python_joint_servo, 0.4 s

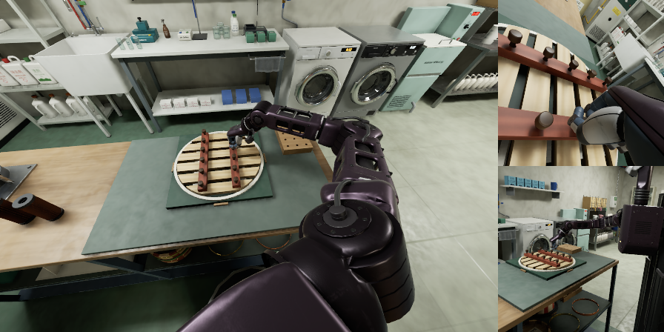R joints 49 68 -55 97 75 -51 -1, 514 -304 86, 0 -1 -100, 90 44 0, 0, tips 29 54 85, 17 35 53, 4 34 54, -8 32 50, -19 32 46. Torso joints 629. Base. Head -38 52. Camera 109 -50 564, 49 -38 -78, -62 -78 0
arm.servo_j([0.856, 1.188, -0.968, 1.700, 1.318, -0.883, -0.018])
arm.gripper.move(0.000)
arm.move_thumb(0.029, 0.054, 0.085)
arm.move_index(0.017, 0.035, 0.053)
arm.move_middle(0.004, 0.034, 0.054)
arm.move_ring(-0.008, 0.032, 0.050)
arm.move_little(-0.019, 0.032, 0.046)
torso.move(0.629)
base.move(0.000, 0.000, 0.000)
head.move(-0.668, 0.900)

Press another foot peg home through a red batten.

arm.servo_j([0.816, 1.190, -0.978, 1.708, 1.296, -0.840, -0.005])
arm.move_thumb(0.029, 0.055, 0.085)
arm.move_middle(0.004, 0.034, 0.053)
arm.move_little(-0.018, 0.032, 0.046)
